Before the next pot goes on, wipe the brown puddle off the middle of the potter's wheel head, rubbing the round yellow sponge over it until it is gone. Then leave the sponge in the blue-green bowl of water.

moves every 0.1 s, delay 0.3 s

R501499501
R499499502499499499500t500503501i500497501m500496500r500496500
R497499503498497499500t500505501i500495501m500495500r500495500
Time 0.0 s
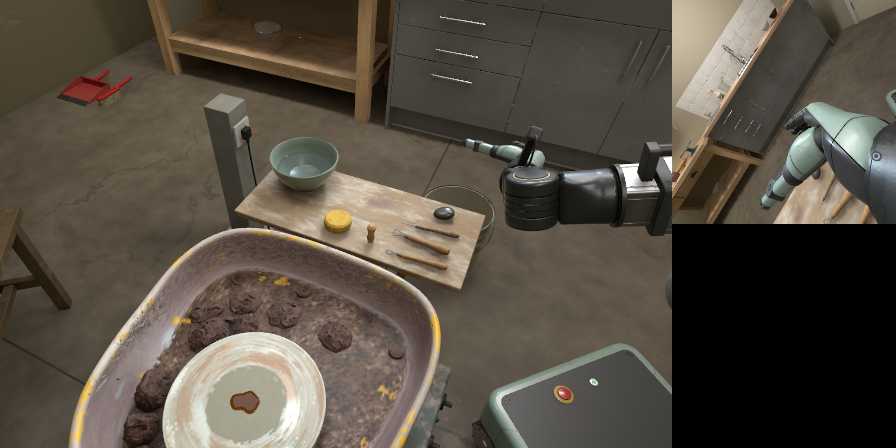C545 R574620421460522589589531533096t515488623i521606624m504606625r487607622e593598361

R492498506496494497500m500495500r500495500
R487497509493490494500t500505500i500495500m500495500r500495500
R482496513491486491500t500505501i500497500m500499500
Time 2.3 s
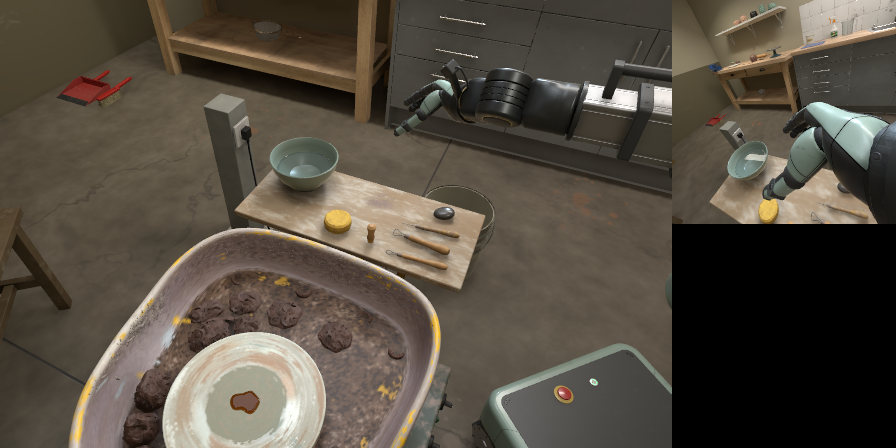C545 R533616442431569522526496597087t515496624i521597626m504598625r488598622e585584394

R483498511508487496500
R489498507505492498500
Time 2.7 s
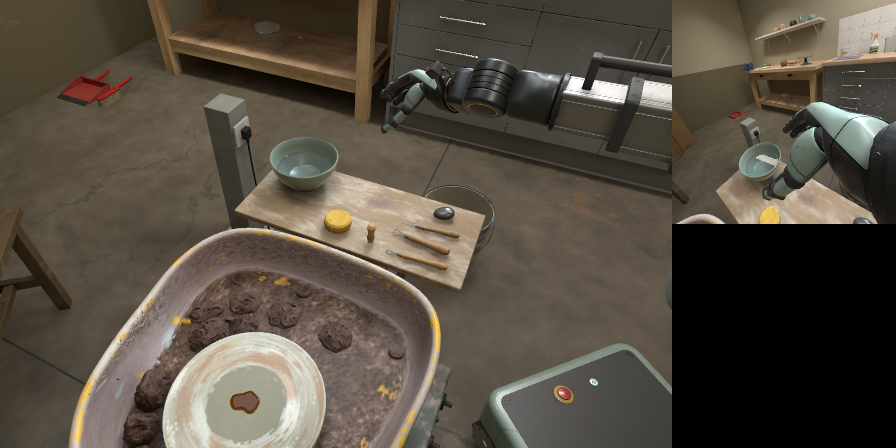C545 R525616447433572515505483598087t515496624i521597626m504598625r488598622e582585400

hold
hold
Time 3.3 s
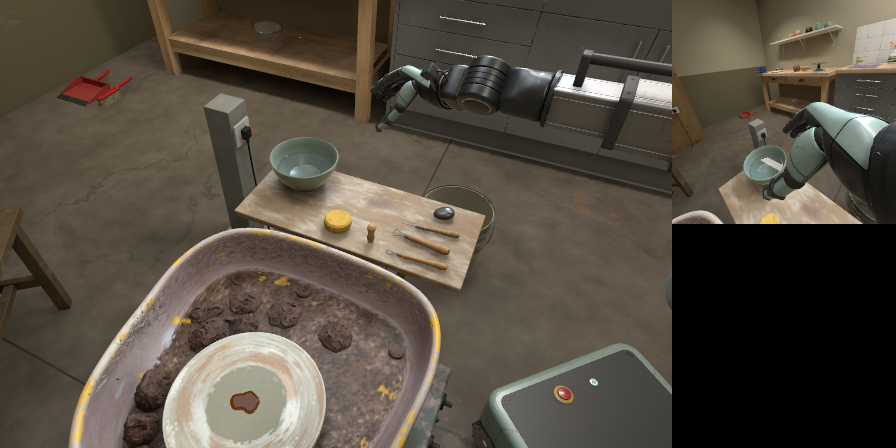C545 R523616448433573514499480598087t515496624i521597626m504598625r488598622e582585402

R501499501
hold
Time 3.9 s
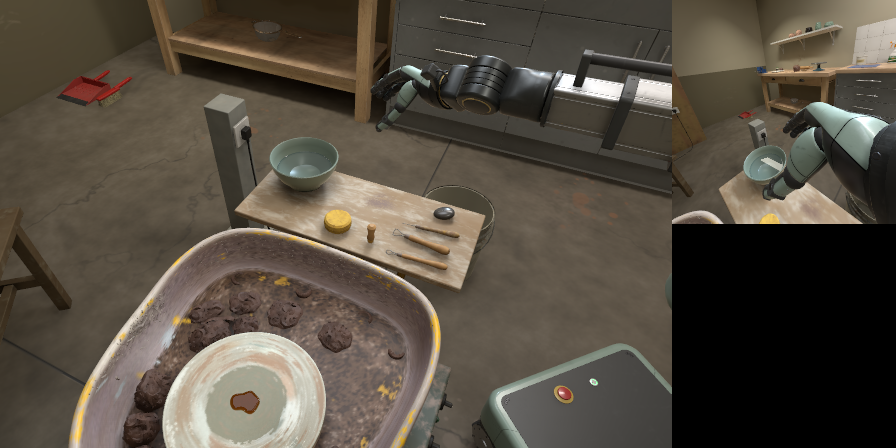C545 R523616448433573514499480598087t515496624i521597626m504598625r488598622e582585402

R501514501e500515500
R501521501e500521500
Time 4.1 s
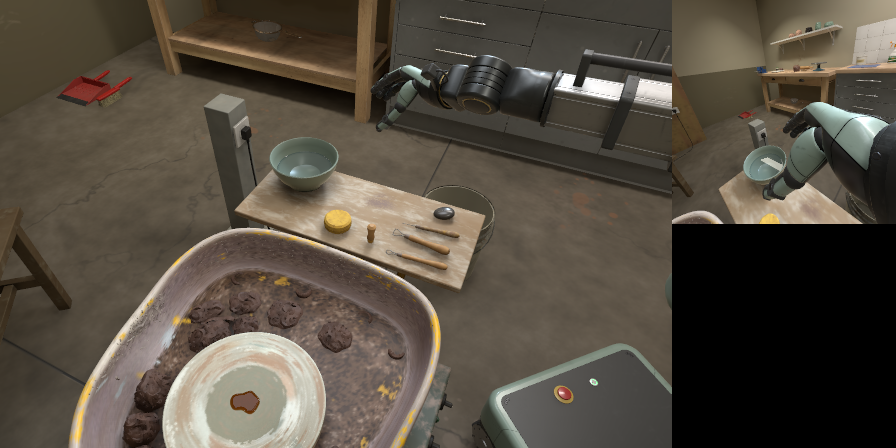C545 R523616448433573514499480598087t515496624i521597626m504598625r488598622e582585402

R501528501e500527500
R501529501e500528500
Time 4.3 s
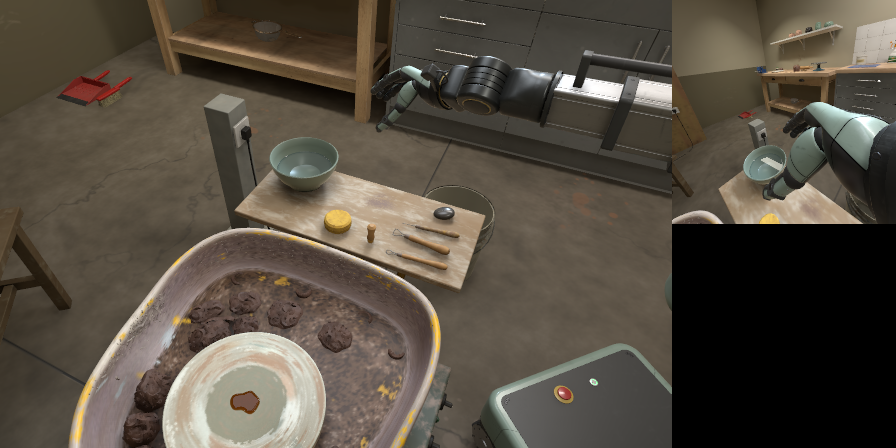C545 R523617448433573514499480598087t515496624i521597626m504598625r488598622e582587402

R501528501e500528500
R501528501e500529500
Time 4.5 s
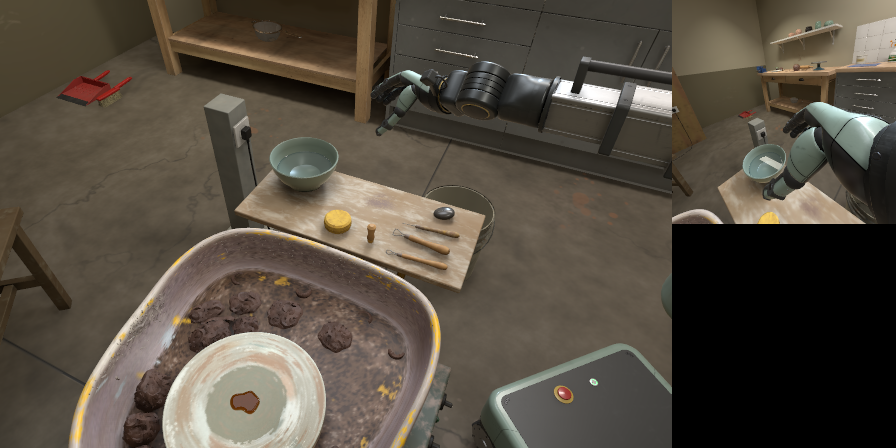C545 R523620448433573514499480598087t515496624i521597626m504598625r488598622e582590402

R500530501e499531500
R500531500e499532499
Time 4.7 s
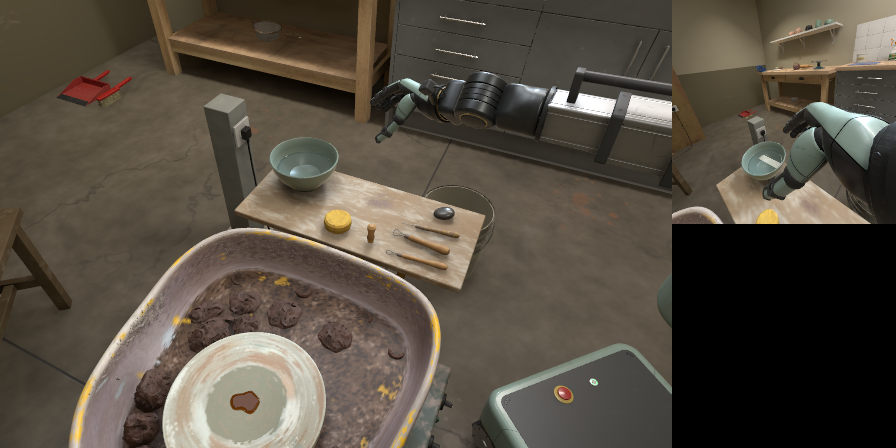C545 R523623448433573514499480598087t515496624i521597626m504598625r488598622e582593402

R500531500e499532499
R501532500e500533499
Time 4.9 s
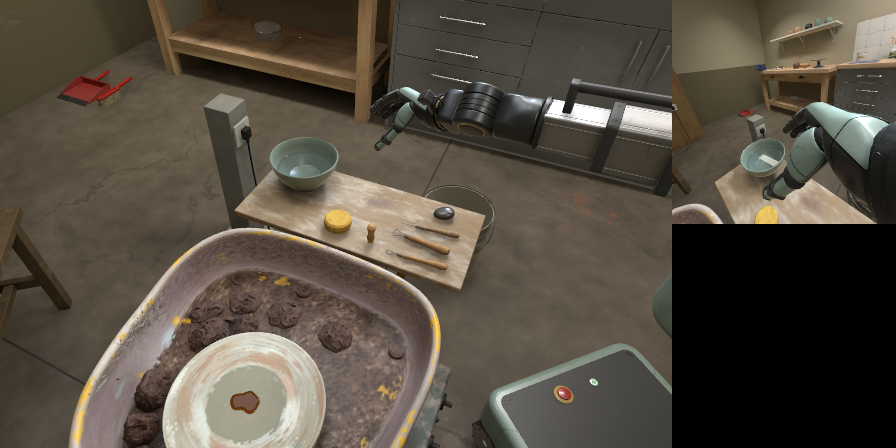C545 R523629448433573514499480598087t515496624i521597626m504598625r488598622e582599402

R501533501e500533500
R501530501e500530500
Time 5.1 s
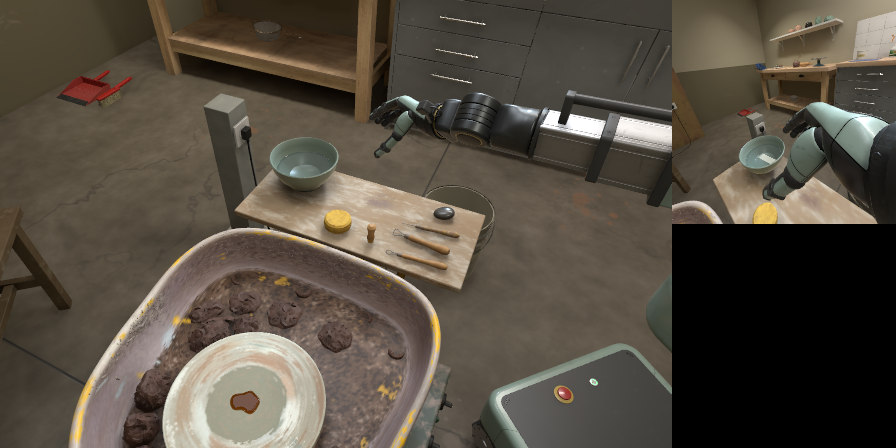C545 R523633448433573514499480598087t515496624i521597626m504598625r488598622e582602402

R501526501e500527500
R501526501e500527500
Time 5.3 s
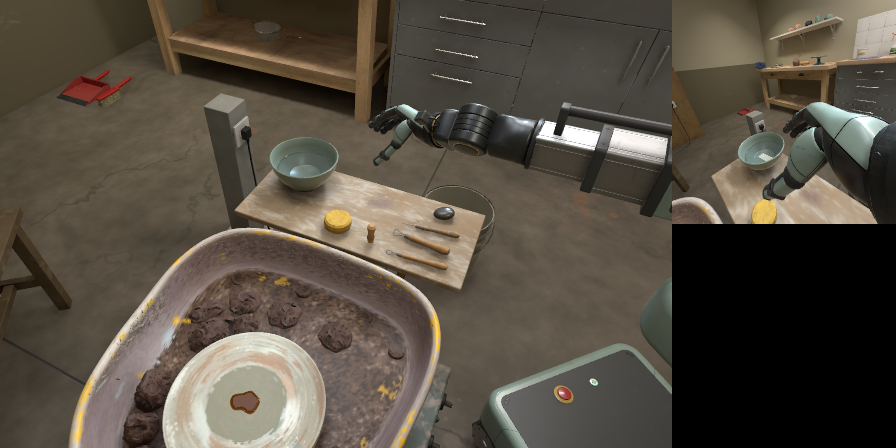C545 R523638448433573514499480598087t515496624i521597626m504598625r488598622e582609402

R501527501e500528500
R500529501e499530500
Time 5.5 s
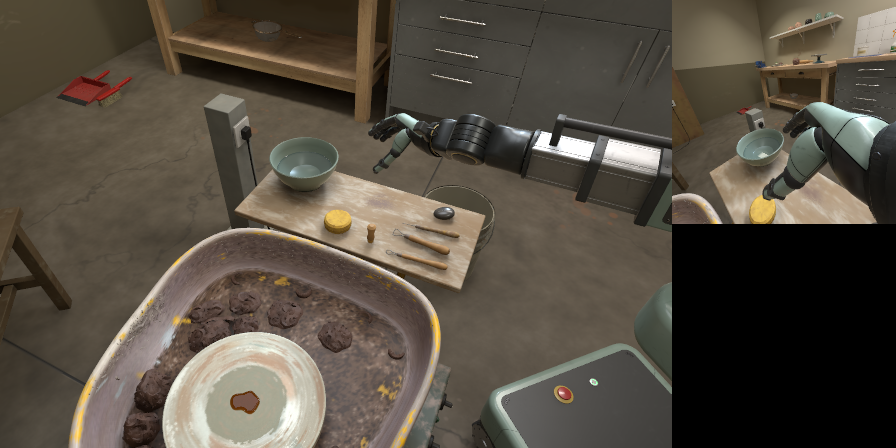C545 R523643448433573514499480598087t515496624i521597626m504598625r488598622e582613402

R500529501e499530500
R500530500e499531500
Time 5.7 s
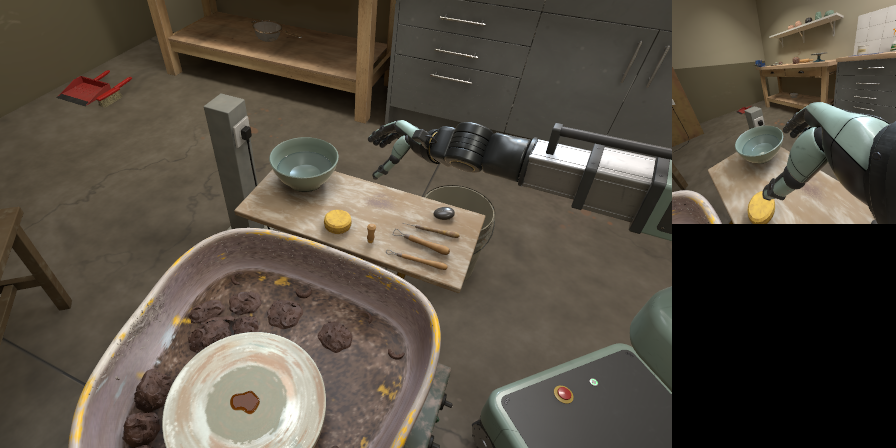C545 R523647448433573514499480598087t515496624i521597626m504598625r488598622e582617402

R501532500e499532500
R501531500e500532499
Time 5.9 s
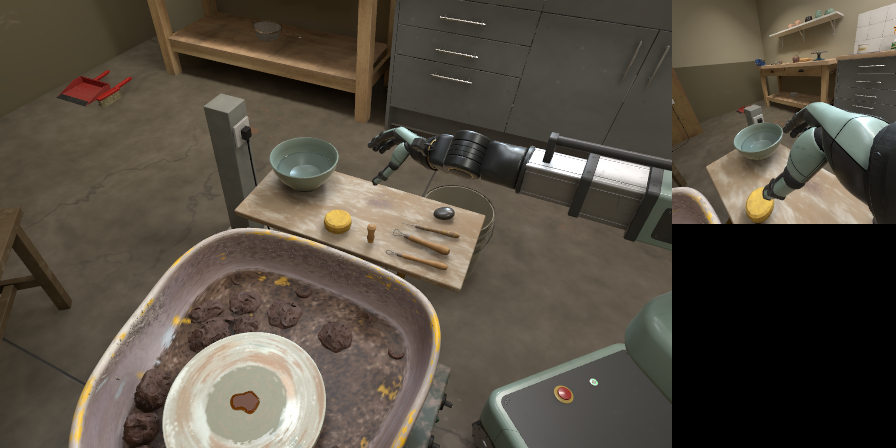C545 R523650448433573514499480598087t515496624i521597626m504598625r488598622e582619402

R501532501e500532500
R500528501e499529500
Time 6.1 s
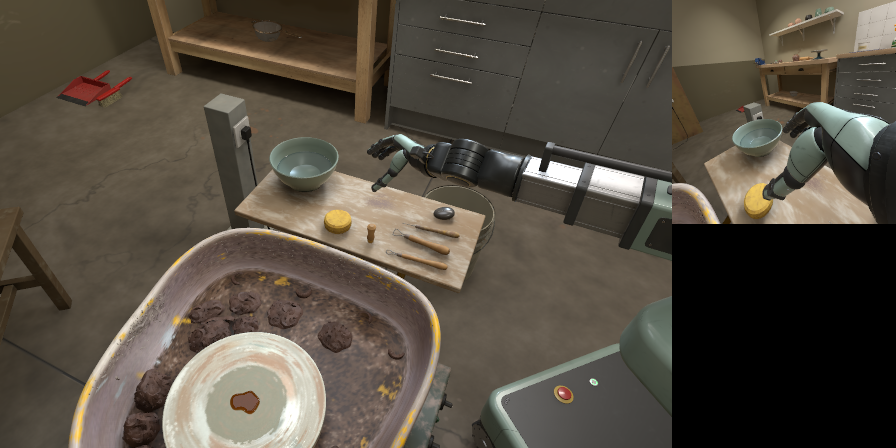C545 R523655448433573514499480598087t515496624i521597626m504598625r488598622e582624402

R500526501e499527500
R500521501e500523500
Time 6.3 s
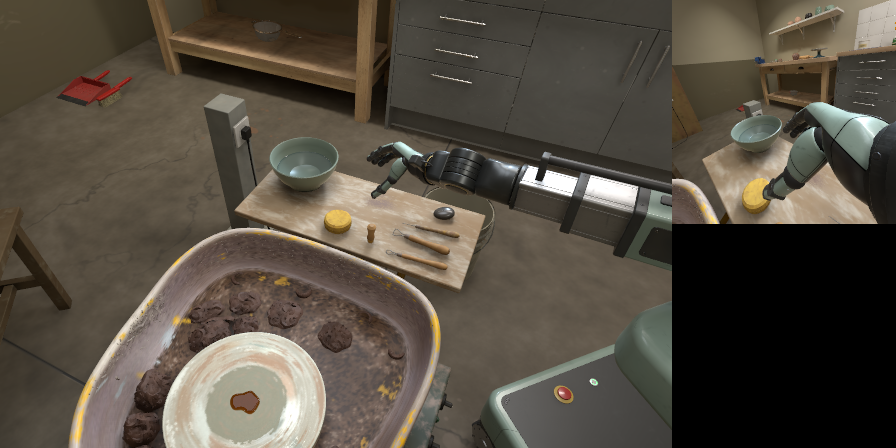C545 R523660448433573514499480598087t515496624i521597626m504598625r488598622e582629402

R501516500e500518499
hold
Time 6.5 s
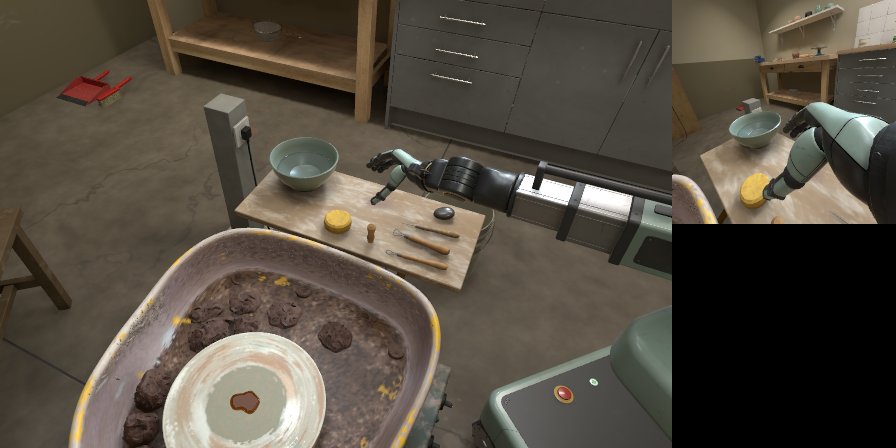C545 R523664448433573514499480598087t515496624i521597626m504598625r488598622e582633402

hold
hold
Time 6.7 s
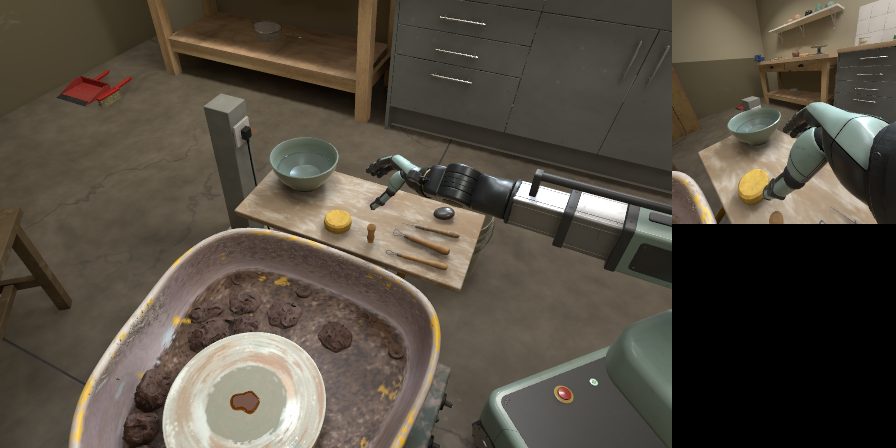C545 R523669448433573514499480598087t515496624i521597626m504598625r488598622e582638402

hold
hold
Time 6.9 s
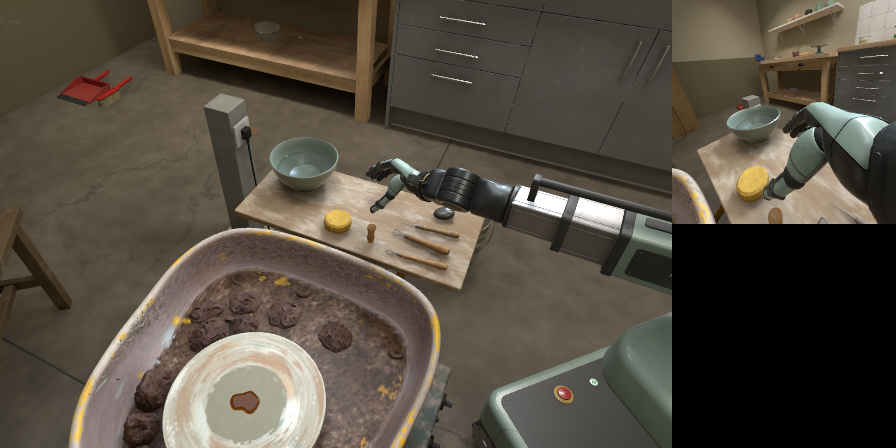C545 R523670448433573514499480598087t515496624i521597626m504598625r488598622e582640402

R495503501
R489507501
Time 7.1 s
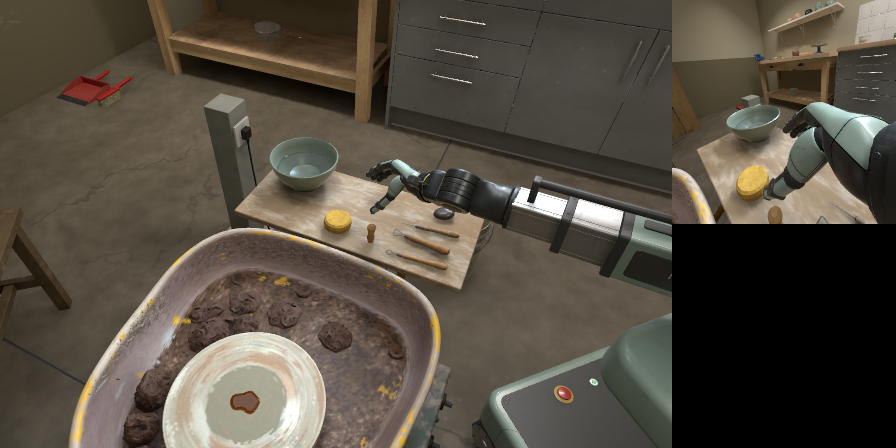C545 R523670448433573514499480598087t515496624i521597626m504598625r488598622e582640402

R477515501500500501500
R467523502500500502500
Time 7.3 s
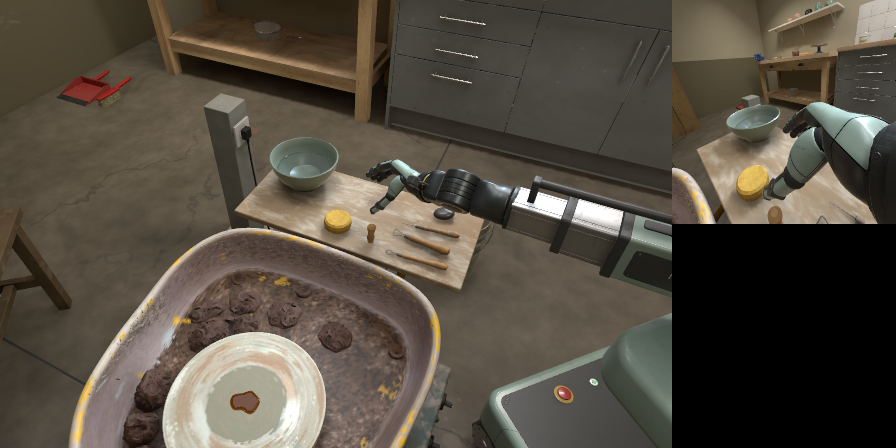C545 R523670448433573514499480598087t515496624i521597626m504598625r488598622e582640402

R460529502
R458532502500499502500
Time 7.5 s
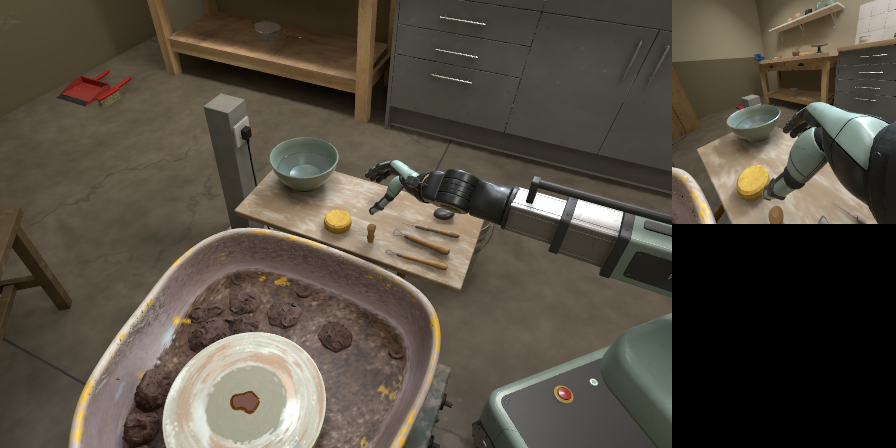C545 R522671448433573514499480598087t515496624i521597626m504598625r488598622e579641402

R464531502500499502500
R471529502
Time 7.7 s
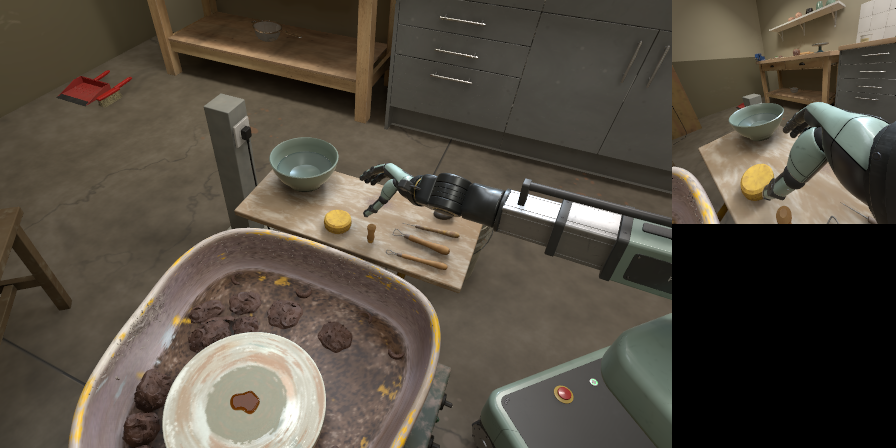C545 R518674448432572514499480598087t515496624i521597626m504598625r488598622e577643402

R480528501
R486527502
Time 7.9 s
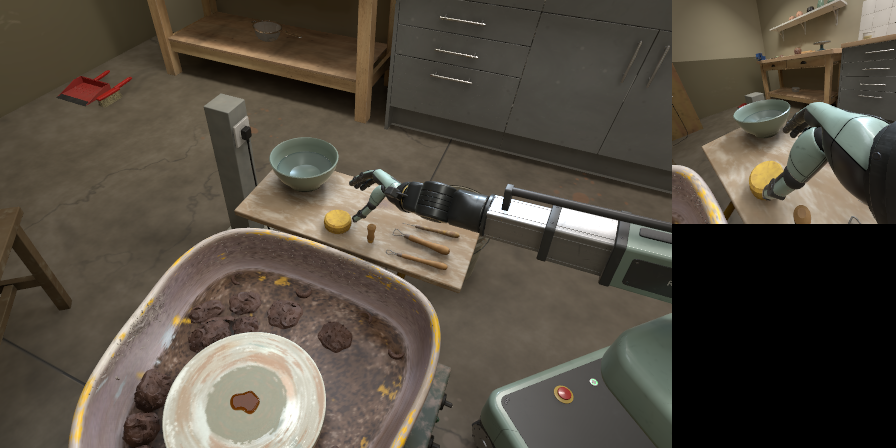C545 R510680449431571514499480598087t515496624i521597626m504598625r488598622e569649403

R490525502
R493521502
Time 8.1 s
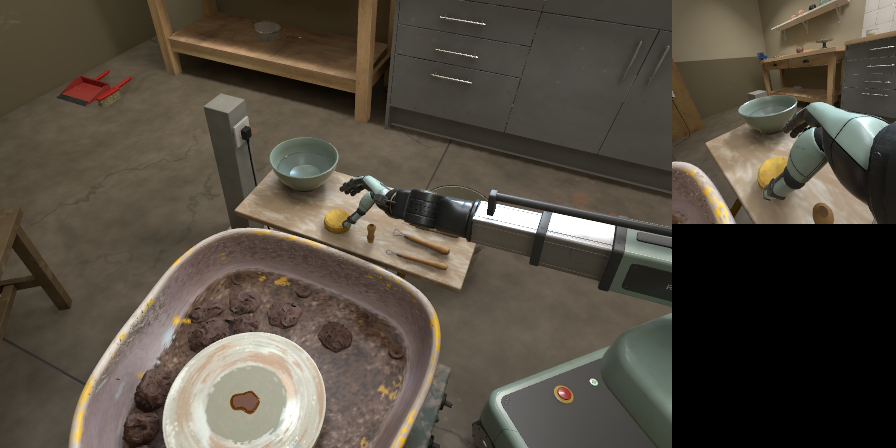C545 R506684449431571514499480598087t515496624i521597626m504598625r488598622e565653404

R496514501
hold
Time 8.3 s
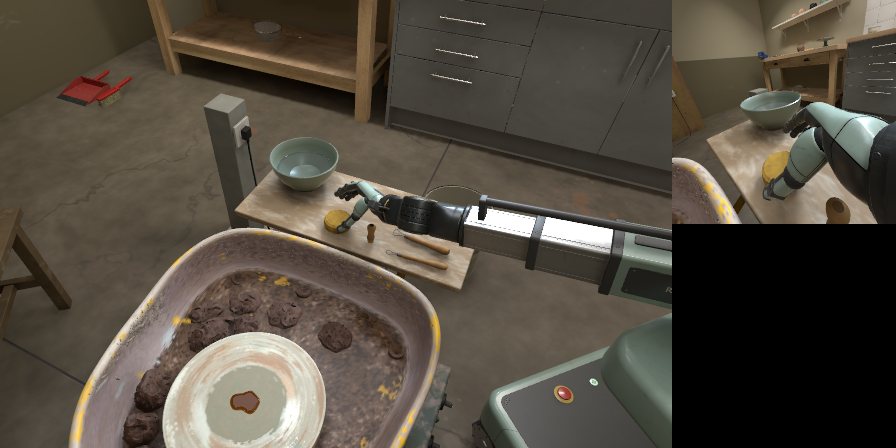C545 R504688449431571514498480598087t515496624i521597626m504598625r488598622e563657404

hold
hold
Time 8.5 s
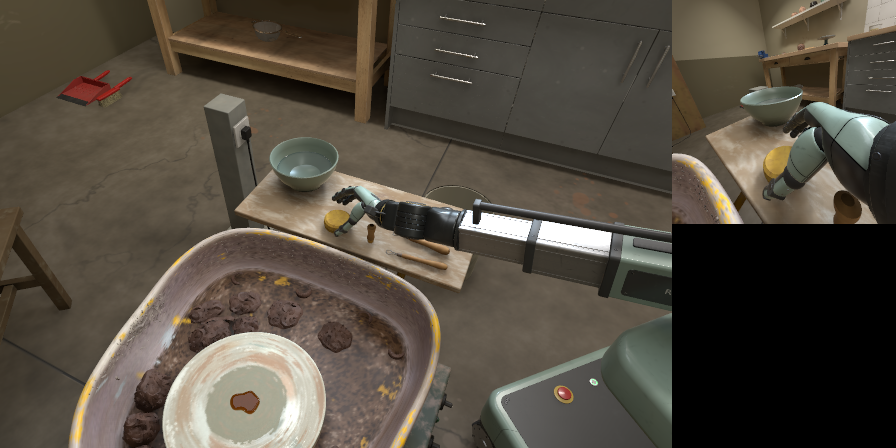C545 R502692449431571514498480598087t515496624i521597626m504598625r488598622e562659404

hold
Rt500502500i500499500m500498500r500498500
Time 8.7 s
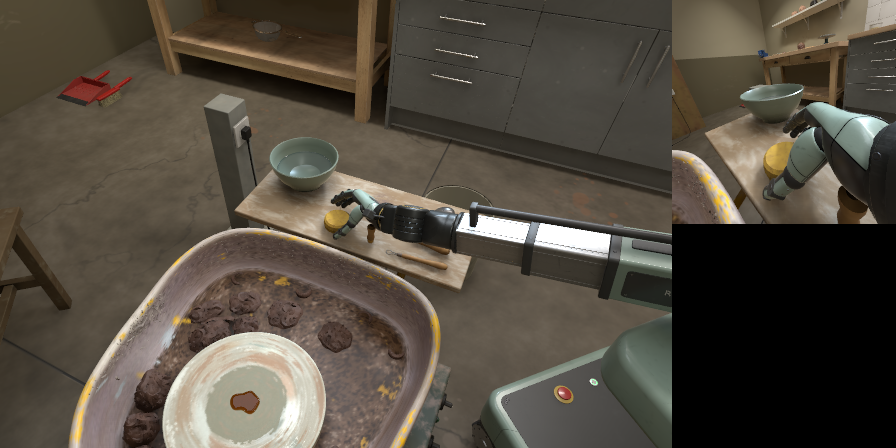C545 R502693449431571514499480598087t515496624i521597626m504598625r488598622e562660404

Rt500506500i500496500m500495500r500495500
Rt500509500i500493500m500492500r500492500
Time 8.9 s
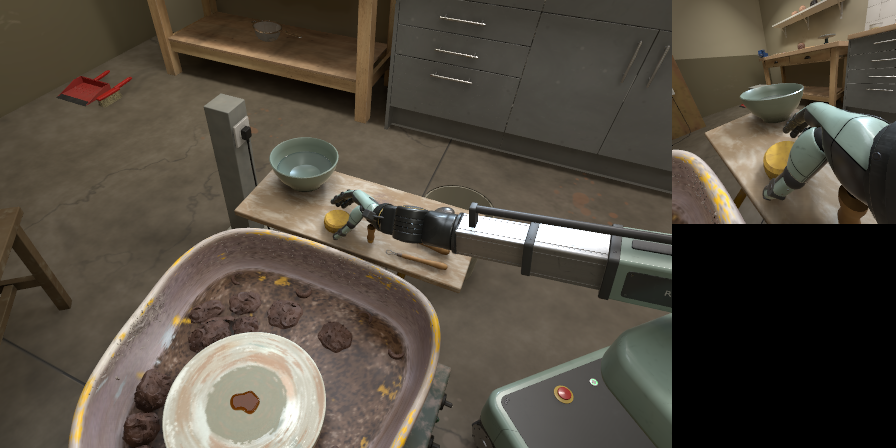C545 R502693449431571514499480598087t515496624i521597626m504598625r488598622e562660404

Rt500510500i500491500m500490500r500490500
Rt500511500i500490500m500489500r500490500
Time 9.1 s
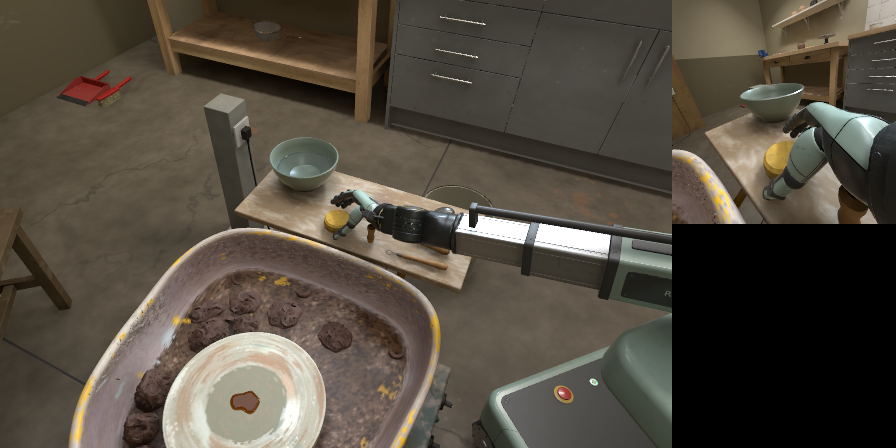C545 R502693449431571514498480598084t515498624i521597626m504597625r488597622e562660404

Rt500511500i500489500m500489500r500489500
Rt500499500i500494500m500498500r500495500
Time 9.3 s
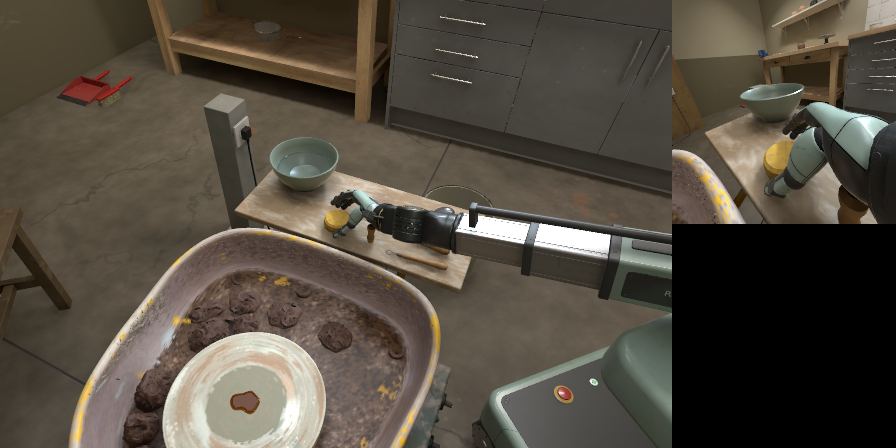C545 R502693449431571514498480598073t515504624i521592626m504591625r488592622e562660404

Rt500504500i500499500m500498500r500496500
Rt500508499i500499499m500497499r500497500
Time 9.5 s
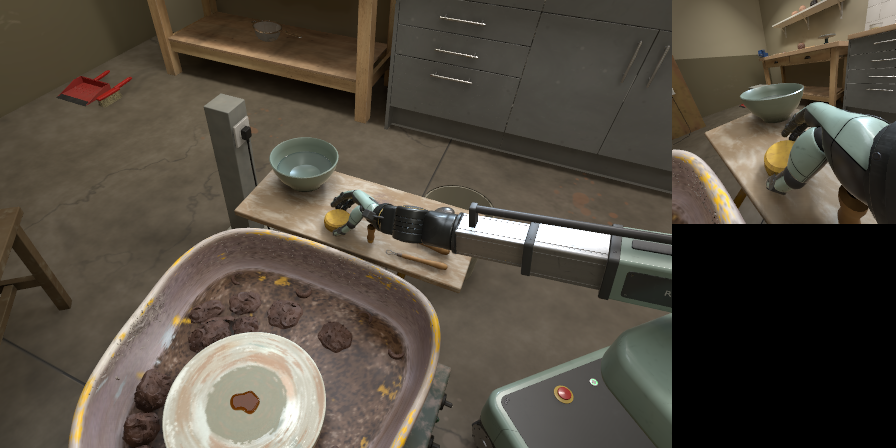C545 R502693449431571514498480598064t515508624i521587626m504586625r488586622e562660404

hold
Rt500508500i500498500m500496500r500497500
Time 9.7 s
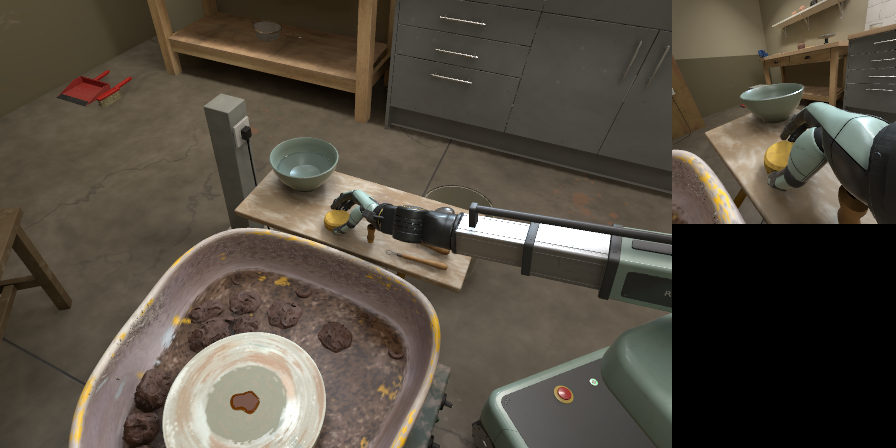C545 R502693449431571514498480598058t515509624i521581626m504584626r488581622e562660404

Rt500507500i500498500m500496500r500496500
Ri500498500m500496500r500496500
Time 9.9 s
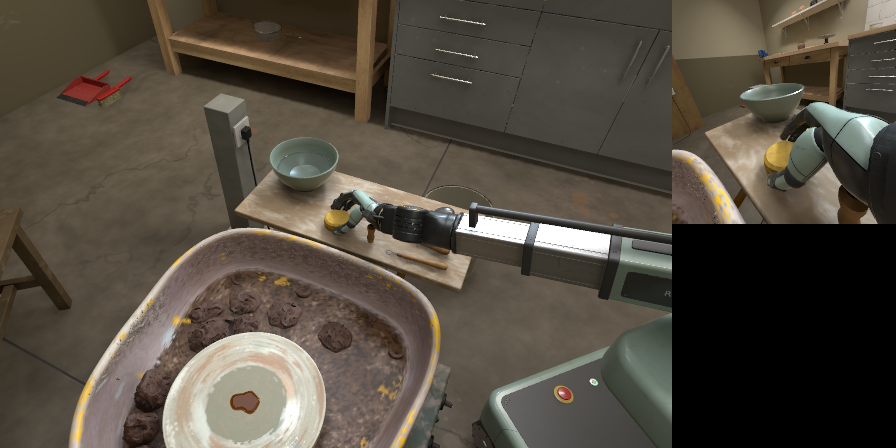C545 R502693449431571514498480598053t516513624i521580625m504583625r488580622e562660404

Rt499506499i500497500m500495499r500496500
Rt499506499r500496500
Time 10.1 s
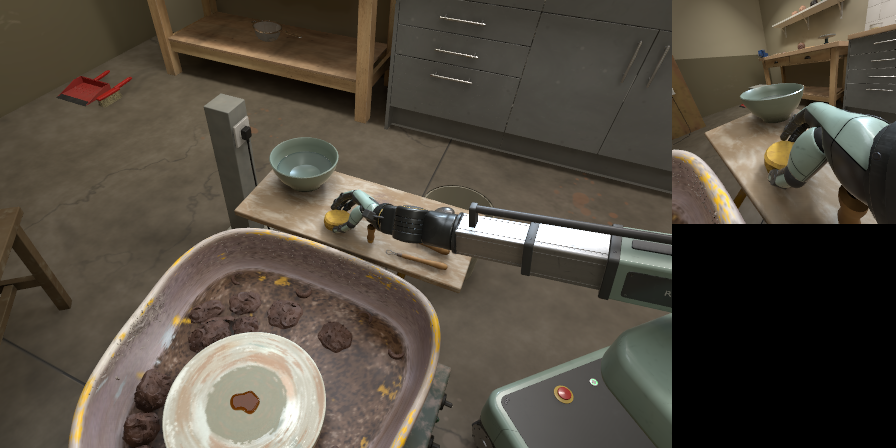C545 R502693449431571514498480598050t516516624i521579625m504582625r488579622e562660404

R500499501t499506499i500497500m500495500
R500493501t499506500r500496500
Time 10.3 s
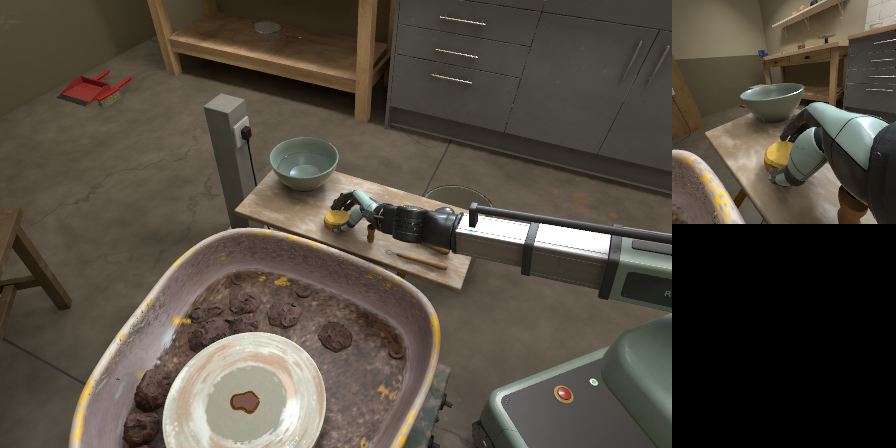C545 R502693449431571514498480598048t516517624i521578625m504581625r487578622e562660404

R500484501i500498500m500496500
R500467500r500496499
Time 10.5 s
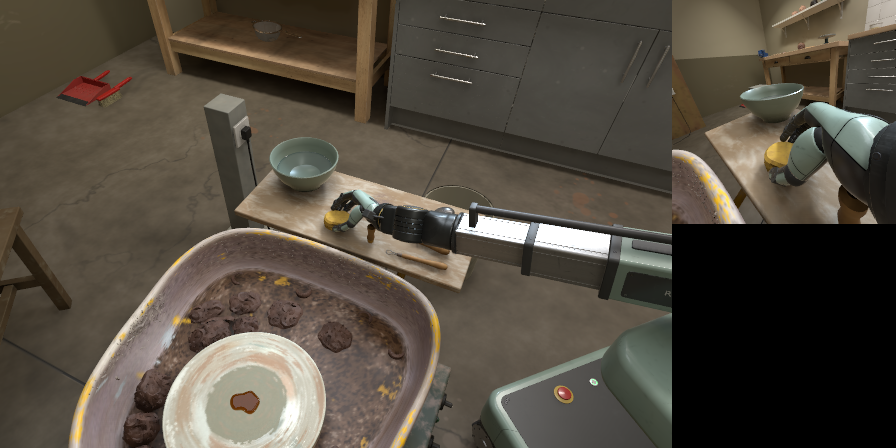C545 R502693449431571514498480598046t516518624i521577625m504580625r487577622e562660404

R500451498t499504499m500496499r500496499
R497440490t499503499
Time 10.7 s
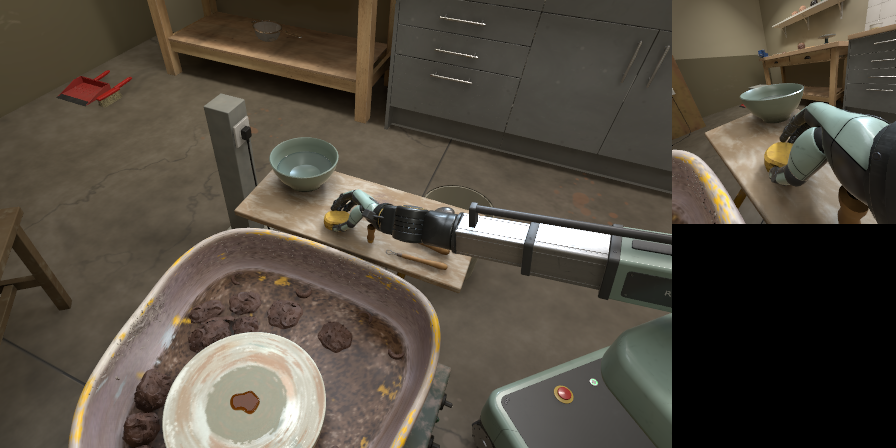C545 R502692449431571514498480598043t516519624i521576625m504578626r487575622e562659405

R494438479r500496500
R488449461501497501500t499503500i500501500
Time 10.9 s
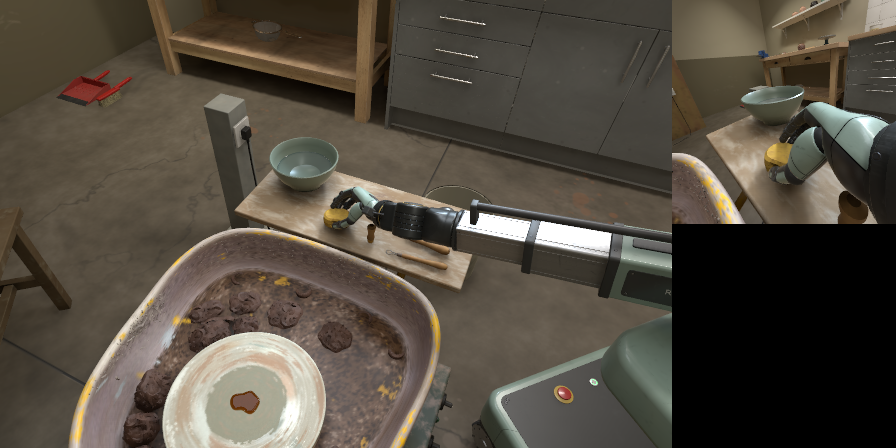C545 R502688449431571514498480598042t516519625i521575625m504578626r487574622e562654404

R483465446502493501500t499503500m500498500
R478484435503491501500t499503500
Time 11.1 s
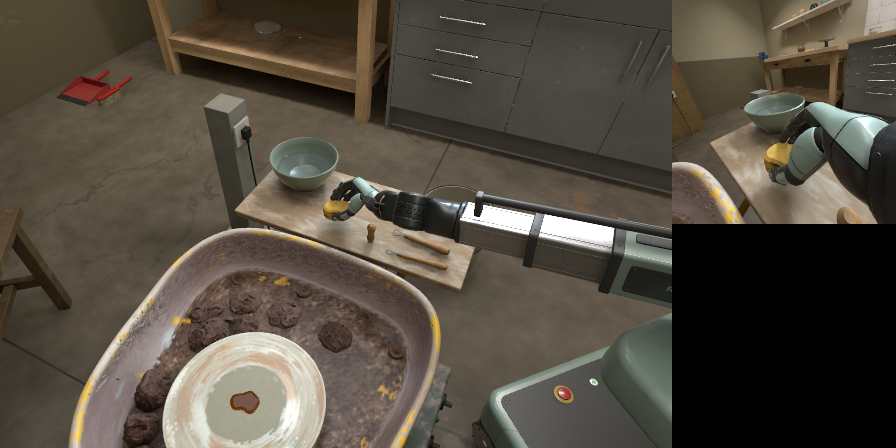C545 R502679448431571514499480598043t516518624i521575625m504577625r487573622e562646403

R476497428503490501500t499503500
R475505425503490501500
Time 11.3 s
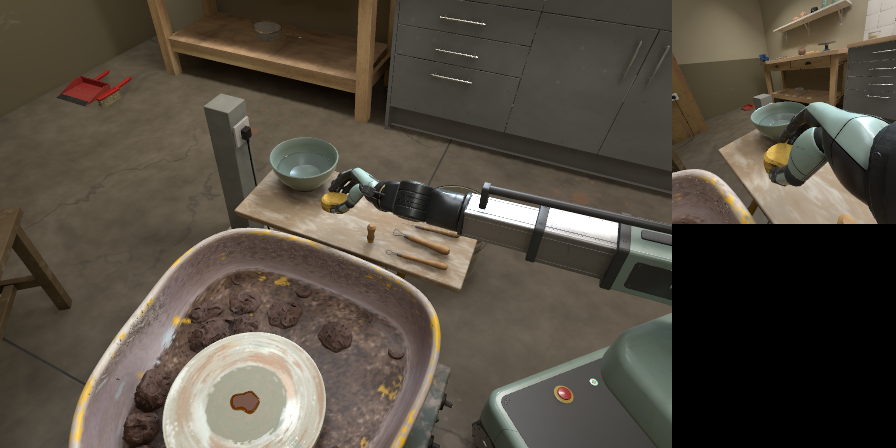C545 R500671442430571513498479598044t516517624i521575625m504576625r487572622e561641397

R475508424502490501500
R475510424502490501500
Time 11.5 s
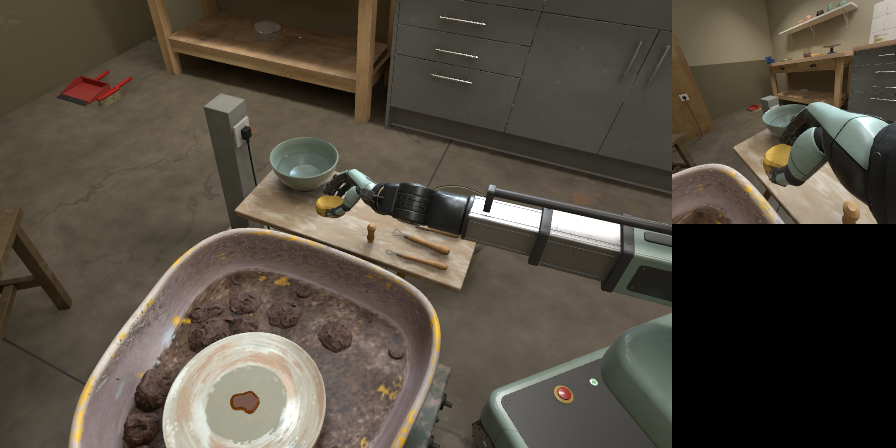C545 R497669435430570512494478597045t516517625i521576625m504577625r487572622e560640394

R475510424502490501500
R475510424502491501500
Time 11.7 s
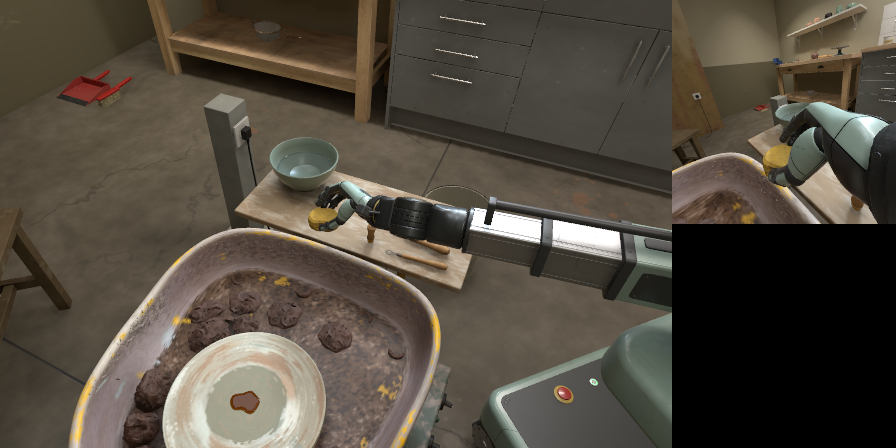C545 R493669421429570509488476596045t516516625i521576625m504577625r487572622e558642381

R475509424502491501500
R475510424502491501500
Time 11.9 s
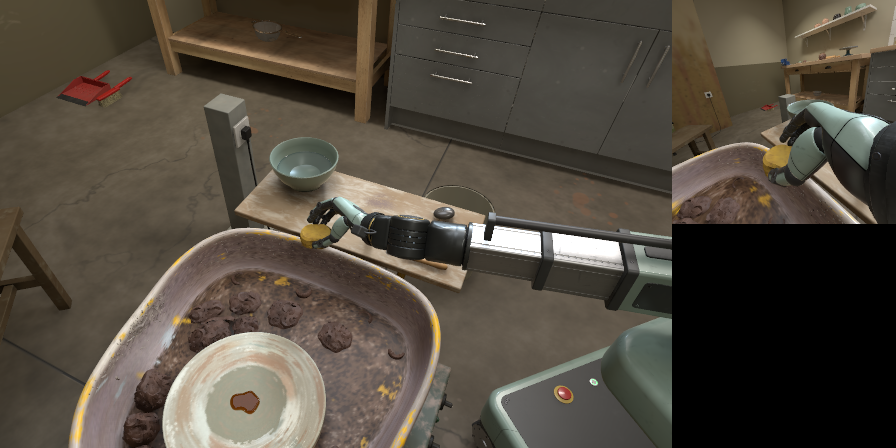C545 R490670413428570507485475596046t516516625i521576625m504577625r487572622e557642377

R475510424502490501500
R475510424502490501500
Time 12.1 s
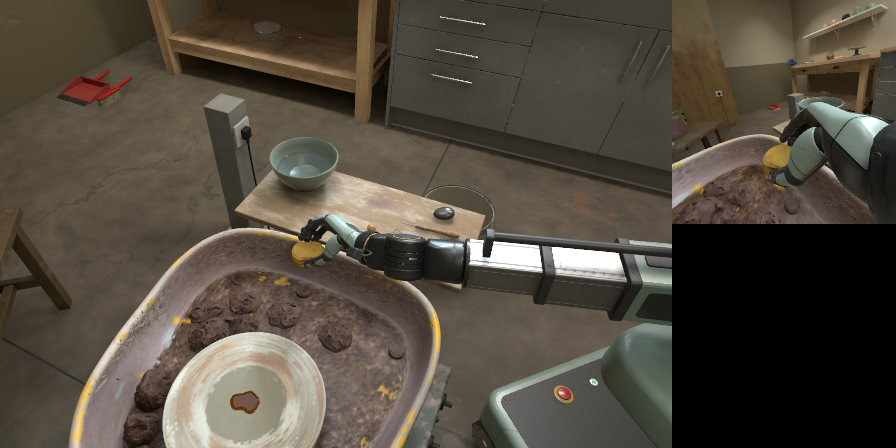C545 R485672398428569504480473594046t515516625i521576625m504577625r487572622e554645365

R475509424501490501500
R475510424501490501500
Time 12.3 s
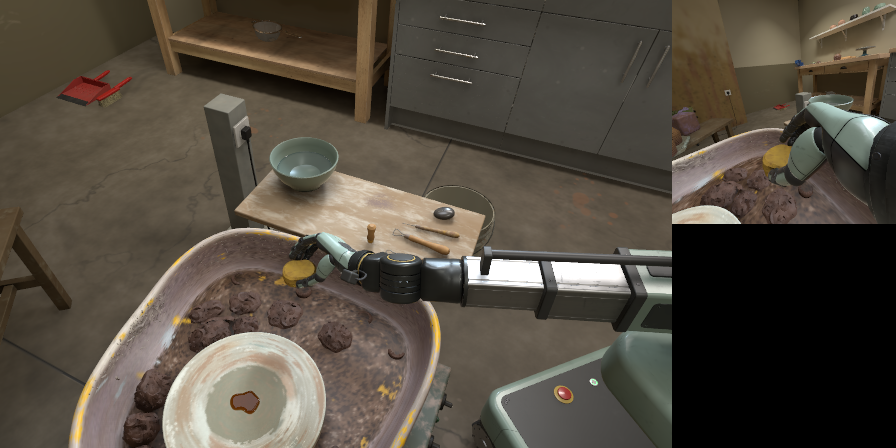C545 R481674387427569502476472593046t515516625i521576625m504577625r487572622e551647357

R475510424501491501500
R476510427502491501500
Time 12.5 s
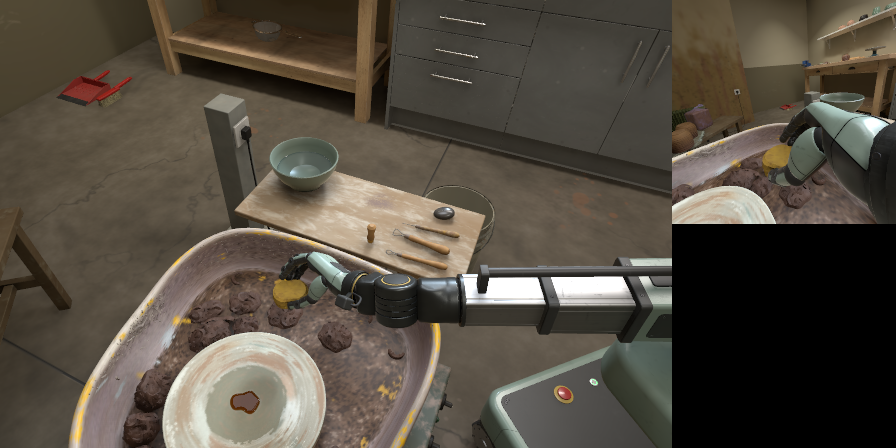C545 R477676375427568499471471591046t515516625i521576625m504577625r487572622e549649349

R478508433502492501500
R482506446502493501500
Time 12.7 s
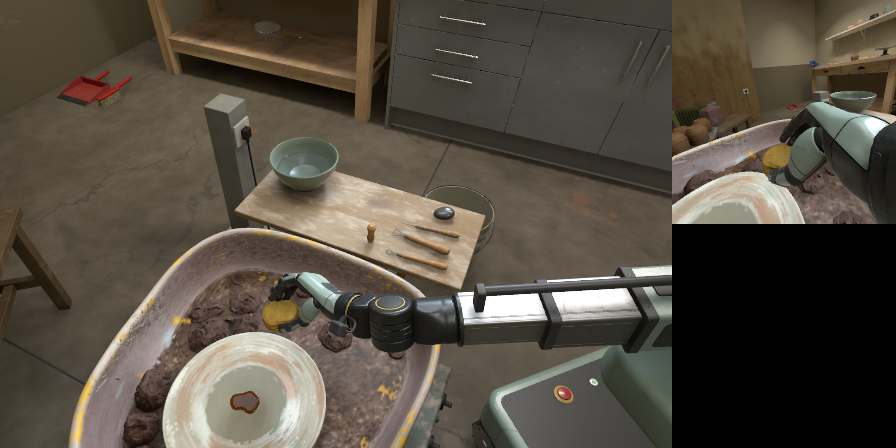C545 R474677364427568496467470590046t515516625i521576625m504577625r487572622e546650342

R487504461
R492502477500497500500
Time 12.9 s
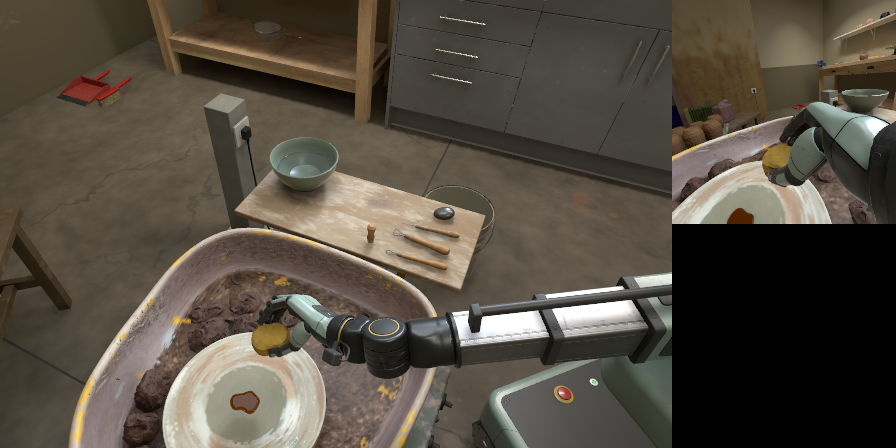C545 R471678355427568494464469588046t516516625i521576625m504577625r487572622e545651338

hold
hold
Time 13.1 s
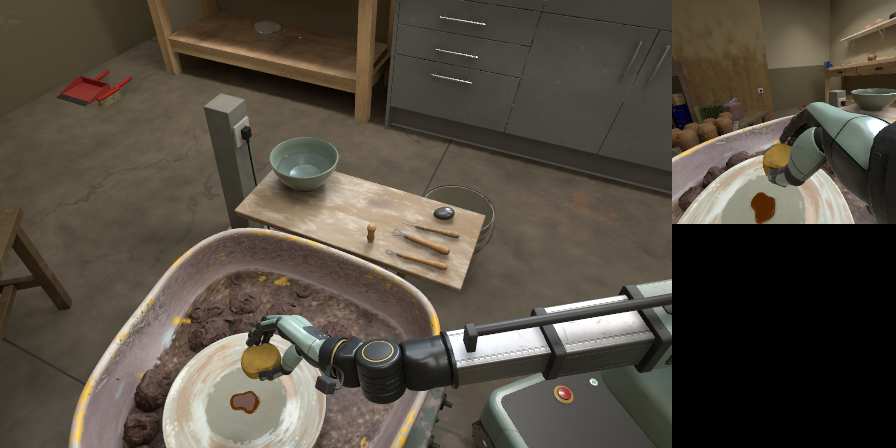C545 R467680344427568492460468586046t516516625i521576625m504577625r487572622e541653329

hold
R501499500500499500500
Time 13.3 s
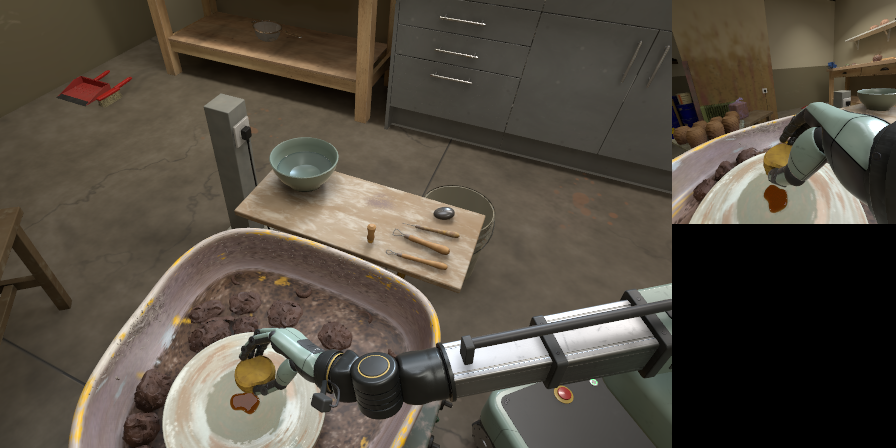C545 R466680340427568491459467585046t515516625i521576625m504577625r487572622e541654327

R501499501
hold
